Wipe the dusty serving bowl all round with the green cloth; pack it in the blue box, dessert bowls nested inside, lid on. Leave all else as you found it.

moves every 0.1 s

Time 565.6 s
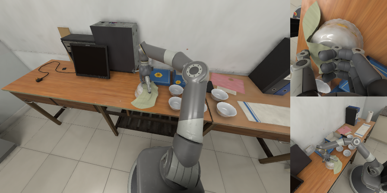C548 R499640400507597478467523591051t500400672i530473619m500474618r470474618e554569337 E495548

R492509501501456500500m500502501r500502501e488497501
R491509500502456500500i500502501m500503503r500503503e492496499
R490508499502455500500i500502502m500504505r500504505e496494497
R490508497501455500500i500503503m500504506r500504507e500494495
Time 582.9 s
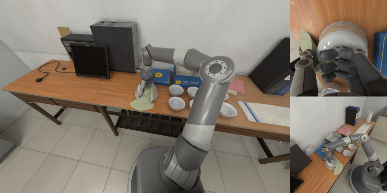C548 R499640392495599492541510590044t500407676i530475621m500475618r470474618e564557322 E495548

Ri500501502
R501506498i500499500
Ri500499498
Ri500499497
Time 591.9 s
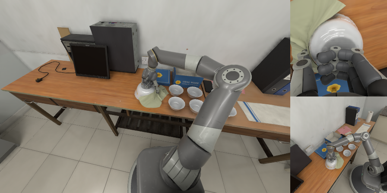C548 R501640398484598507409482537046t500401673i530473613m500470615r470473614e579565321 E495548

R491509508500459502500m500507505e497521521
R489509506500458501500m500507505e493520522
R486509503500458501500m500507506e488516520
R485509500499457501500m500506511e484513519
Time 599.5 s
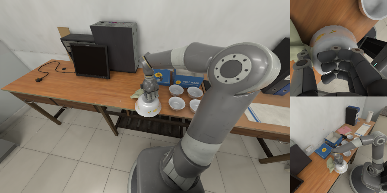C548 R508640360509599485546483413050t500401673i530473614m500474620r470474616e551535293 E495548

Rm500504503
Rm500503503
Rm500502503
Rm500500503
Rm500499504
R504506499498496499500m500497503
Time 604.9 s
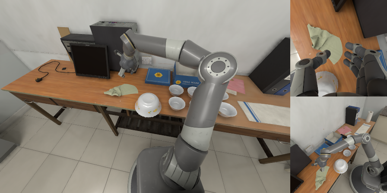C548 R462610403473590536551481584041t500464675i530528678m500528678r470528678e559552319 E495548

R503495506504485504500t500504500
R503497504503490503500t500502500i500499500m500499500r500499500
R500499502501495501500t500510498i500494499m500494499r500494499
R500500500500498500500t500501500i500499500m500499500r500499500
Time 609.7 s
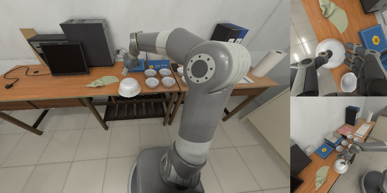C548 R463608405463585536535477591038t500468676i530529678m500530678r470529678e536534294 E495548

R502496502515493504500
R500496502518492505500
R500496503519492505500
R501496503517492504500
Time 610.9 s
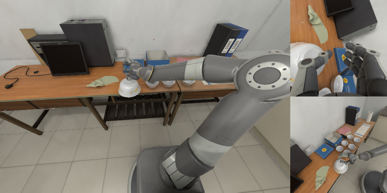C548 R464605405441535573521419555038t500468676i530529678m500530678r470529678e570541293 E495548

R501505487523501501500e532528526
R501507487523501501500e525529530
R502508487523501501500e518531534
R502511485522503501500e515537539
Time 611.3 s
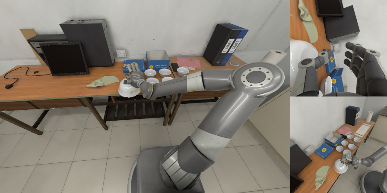C548 R465607400442506581523405523038t500468676i530529678m500530678r470529678e581553304 E495548

R503515482520505501500e511542543
R504518480518507501500
R504519479518508502500
R503521478518508502500
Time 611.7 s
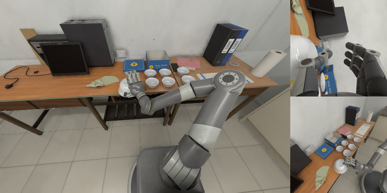C548 R468613390452478585525404489038t500468676i530529678m500530678r470530678e584572323 E495548

R503522477517508502500
R503522476517509502500
R504527477516510502500e482569538
R504531477516509502500e472561532
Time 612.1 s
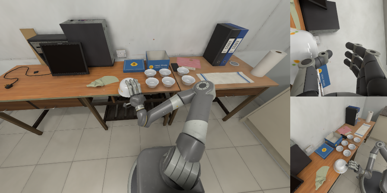C548 R471622380465456582524411462038t500468676i530529678m500530678r470530678e580600341 E495548

R503533476517509502500e469560527
R502538477515509502500e474567520
R502545479512508501500
R501549483511507501500
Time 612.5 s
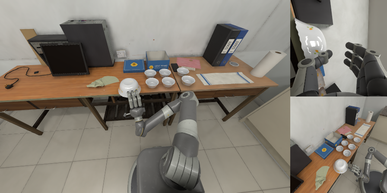C548 R474639370477438575519421441038t500468676i530529678m500530678r470530678e570629349 E495548

R499549491508505501500e492566494
R498545498505502501500e498554490
R498534502e501537490
R498522504e502520493
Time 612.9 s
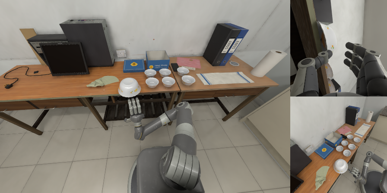C548 R473655369480433571518426435038t500468676i530529678m500530678r470529678e568652345 E495548

R499510503e501507497
Re500502499
hold
hold
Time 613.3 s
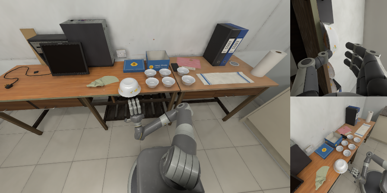C548 R473657370480433572518426436038t500468676i530529678m500530678r470529678e569654344 E495548

R496500510
R493499520
R492496524
R493493522
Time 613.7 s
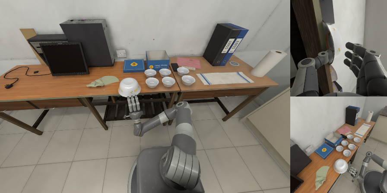C548 R470656378480433571519426435038t500468676i530529678m500530678r470529678e567652346 E495548

R494489517
R496485512
R498484510
R498486508
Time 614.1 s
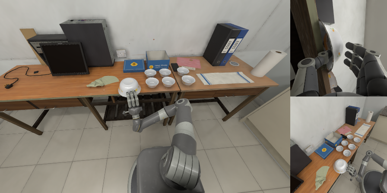C548 R469650384480433572518426436038t500468676i530529678m500530678r470529678e566646348 E495548

R499492504
R500497501500501500500
hold
hold
Rt500504500i500495500m500495500r500496500
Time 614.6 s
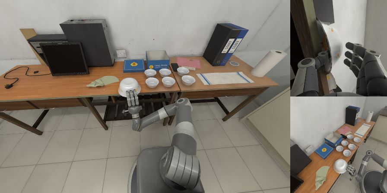C548 R468648384481433572518426436038t500468676i530529678m500530678r470529678e566645348 E495548

Rr500495500
Rt500504500i500495500m500495500r500495500
Rt500504500i500495500m500495500r500495500
Rt500504500i500495500m500495500r500495500
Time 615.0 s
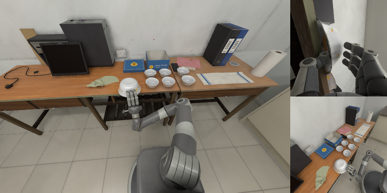C548 R468648384481433572518426436029t500473676i530524678m500524678r470524678e566645348 E495548

Rt500504500i500495500m500495500r500495500
Rt500504500i500494500m500495500r500495500
Rt500504500i500495500m500495500r500495500
Rt500504501i500494500m500495500r500495500
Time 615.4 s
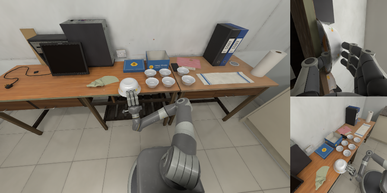C548 R468648384481433572518426436017t500478676i530517678m500518678r470517678e566645348 E495548

Rt500504501i500494500m500495500r500495500
Rt500505500i500494500m500495500r500495500
Rt500506500i500494500m500494500r500495500
Rt500506500i500494500m500494500r500495500
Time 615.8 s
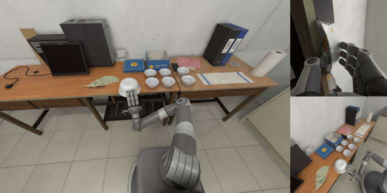C548 R468648384481433572518426436008t500482676i530510678m500513679r470512678e566645348 E495548

Rt500502500m500500499r500495500
Rt500506498i500497499m500495498r500497499
Rt500517491i500492495m500489495r500493496
Rt500527485i500486492m500483493r500488493
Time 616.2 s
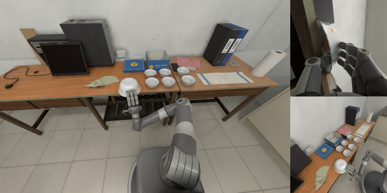C548 R468648384481433571518426435003t500485675i530508678m500512678r470507677e566645348 E495548

Rt500529484i500484492m500482492r500488494
R500499500
R499493503496500499500
R498485507492500497500t500527485
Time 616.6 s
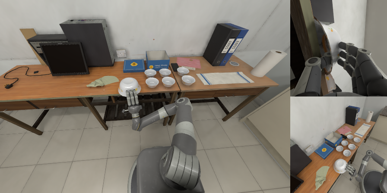C548 R468646385480434573518425437002t500486675i530508678m500512678r470507676e566644348 E495548

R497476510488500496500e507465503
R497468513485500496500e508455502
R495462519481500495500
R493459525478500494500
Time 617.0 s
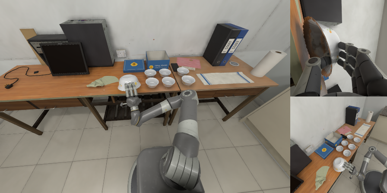C548 R466631393477454586512411456000t500486675i530505677m500510677r470506676e570625349 E495548

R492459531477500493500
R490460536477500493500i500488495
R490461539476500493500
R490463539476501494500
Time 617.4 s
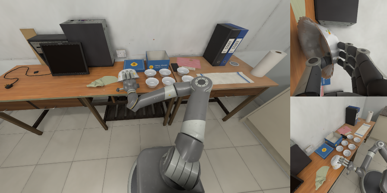C548 R462617407474484595504401484000t500487675i530504676m500510677r470506676e573594343 E495548

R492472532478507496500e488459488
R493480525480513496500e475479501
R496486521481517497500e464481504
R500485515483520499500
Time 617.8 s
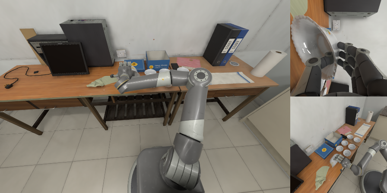C548 R460608420494519598499402519000t500487674i530503676m500509677r470505676e563580340 E495548

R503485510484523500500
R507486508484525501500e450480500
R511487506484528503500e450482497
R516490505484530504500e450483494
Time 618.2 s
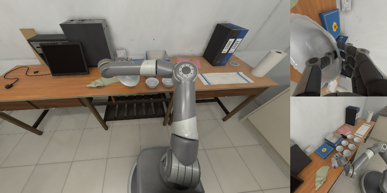C548 R464605423529544585515410541000t500488674i530503676m500509677r470506676e542571340 E495548

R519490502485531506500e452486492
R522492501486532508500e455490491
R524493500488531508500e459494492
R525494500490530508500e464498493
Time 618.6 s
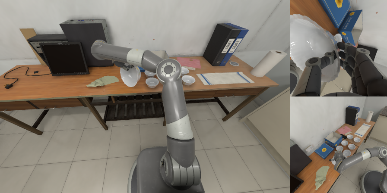C548 R474603422555564554545423545000t500488674i530503676m500509677r470506676e524567336 E495548

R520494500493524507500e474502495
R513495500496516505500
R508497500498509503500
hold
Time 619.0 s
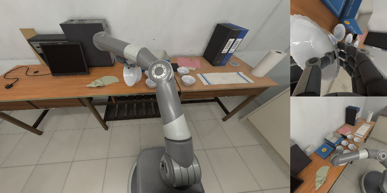C548 R479603421559571537560430539000t500488674i530503676m500509677r470505676e515567335 E495548

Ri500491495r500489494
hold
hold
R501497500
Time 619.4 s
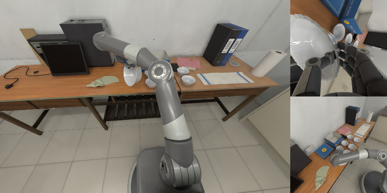C548 R479602421560571538560429539000t500488674i530504676m500509677r470505676e515567335 E495548

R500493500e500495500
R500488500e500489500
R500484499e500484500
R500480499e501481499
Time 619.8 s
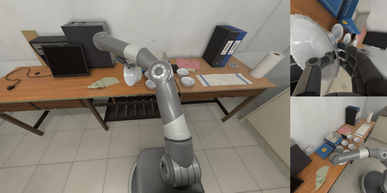C548 R479602422560571538559429538000t500488674i530504676m500509677r470505676e515567335 E495548

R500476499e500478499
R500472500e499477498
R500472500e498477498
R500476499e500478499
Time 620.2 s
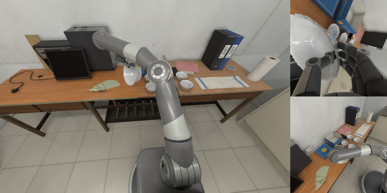C548 R479601422560571538559429538000t500488674i530504676m500509677r470505676e515567335 E495548

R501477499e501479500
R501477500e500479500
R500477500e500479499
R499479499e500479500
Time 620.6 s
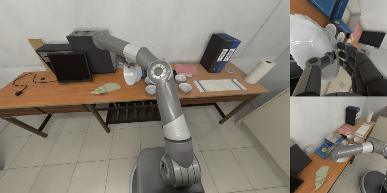C548 R479601422560571538559429538000t500488674i530504676m500509677r470505676e515568335 E495548

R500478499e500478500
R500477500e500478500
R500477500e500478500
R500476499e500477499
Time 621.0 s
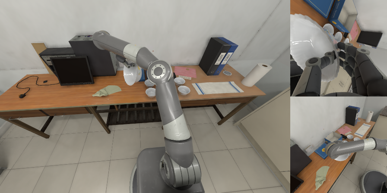C548 R479601422560571538559429538000t500488674i530504676m500509677r470505676e515568335 E495548

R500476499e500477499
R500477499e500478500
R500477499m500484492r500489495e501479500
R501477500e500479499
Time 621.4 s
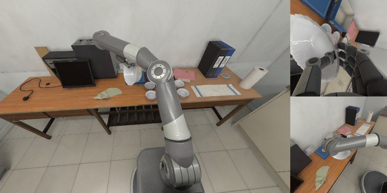C548 R479601422560571538559429538000t500488674i530504676m500509677r470505676e515567335 E495548

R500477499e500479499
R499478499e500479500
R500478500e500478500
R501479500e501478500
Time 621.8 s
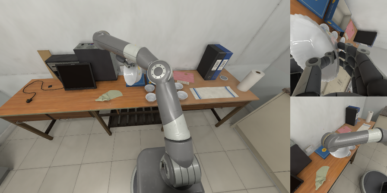C548 R479601422560571538559429538000t500488674i530504676m500509677r470505676e515568335 E495548

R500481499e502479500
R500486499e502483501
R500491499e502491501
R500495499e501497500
